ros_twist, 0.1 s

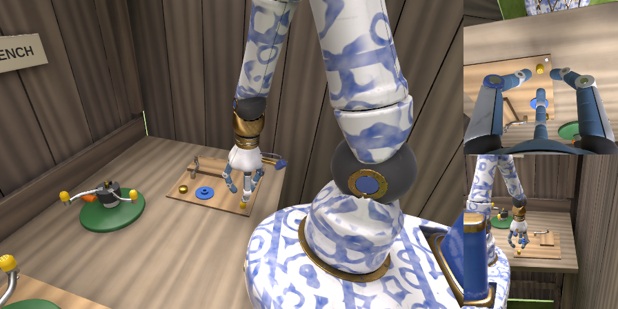R 281 -166 68, 0 0 -100, 64 77 0, 36, tips 0 -26 146, 22 13 147, -23 13 147. Base. Camera 189 354 506, 21 -83 -52, -97 -26 3

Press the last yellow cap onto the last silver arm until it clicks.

twist: {linear: {x: -0.004, y: -0.003, z: -0.076}, angular: {x: 0.00, y: 0.00, z: 0.00}}
gripper: {position: 0.031}
thumb: {thumb_x: 0.000, thumb_y: 0.023, thumb_z: -0.001}
index: {index_x: -0.020, index_y: -0.011, index_z: 0.000}
middle: {middle_x: 0.021, middle_y: -0.015, middle_z: 0.000}
cmd_vel: {linear: {x: 0.000, y: 0.000}, angular: {z: 0.00}}
